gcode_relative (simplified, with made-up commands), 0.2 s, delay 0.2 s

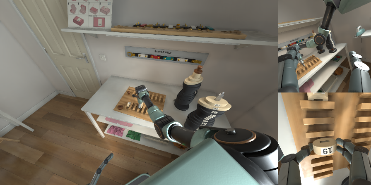R 634 -305 89, 18 -13 -98, 69 -69 21, 57, tips 0 -36 145, 12 37 146, -12 37 147. L 196 18 309, 15 -99 5, -90 -16 -40, 126, tips 0 75 145, 12 -74 147, -12 -74 147. Base. Head -26 43. Camera 127 -36 784, 66 -32 -68, -44 -90 0

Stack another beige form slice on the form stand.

T1 G91 G1 X12.9 Y-15.3 Z40.2 A-4.1 B-3.3 C5.0 S41.8
